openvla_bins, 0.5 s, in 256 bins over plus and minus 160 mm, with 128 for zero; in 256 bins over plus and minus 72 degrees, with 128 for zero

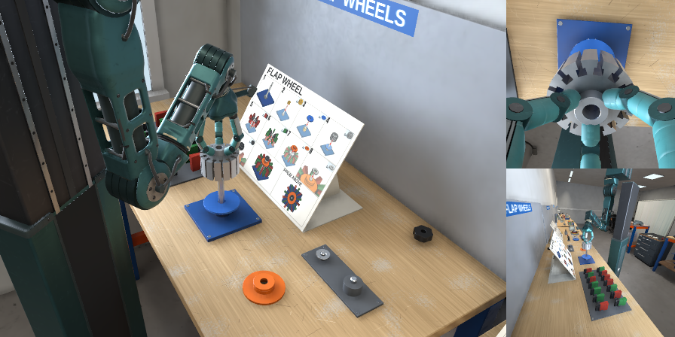R -79 -50 1076, 0 82 57, 5 57 -82, 25, tips 0 -20 152, 19 11 152, -18 10 152. Base. Camera 765, 0 -83 -56

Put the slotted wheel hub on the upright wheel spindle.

129 143 138 128 128 128 17 128 128 128 128 128 128 128 128 128 128 128 128
